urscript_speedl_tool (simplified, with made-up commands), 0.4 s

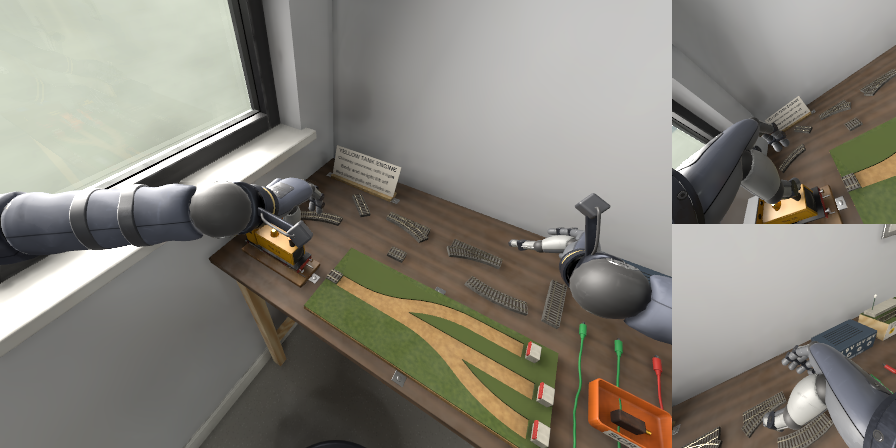R 399 419 365, -20 64 74, 97 0 26, 76, tips 15 1 125, 21 92 125, 4 93 126, -12 93 121, -27 94 107. L -58 394 393, 14 95 27, -45 31 -84, 50, tips 15 -14 124, 24 -79 125, 6 -79 125, -10 -40 65, -21 -39 59. Base. Camera 608, 0 72 70, 100 0 0

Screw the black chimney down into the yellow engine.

right: speedl(in_tool([0.000, 0.000, 0.000, 0.00, 0.00, 0.00]), a=5)
right: rq_move(52)
right: set_thumb([0.000, 0.000, 0.000])
right: set_index([0.000, 0.000, 0.000])
right: set_middle([0.000, 0.000, 0.000])
right: set_ring([0.000, 0.000, 0.000])
right: set_little([0.000, 0.000, 0.000])
left: speedl(in_tool([0.054, 0.001, -0.033, 0.98, -0.04, -0.08]), a=5)
left: rq_move(123)
left: set_thumb([0.000, 0.000, 0.000])
left: set_index([0.000, 0.000, 0.000])
left: set_middle([0.000, 0.000, 0.000])
left: set_ring([0.000, 0.000, 0.000])
left: set_little([0.000, 0.000, 0.000])
set_base([0.000, 0.000, 0.000])
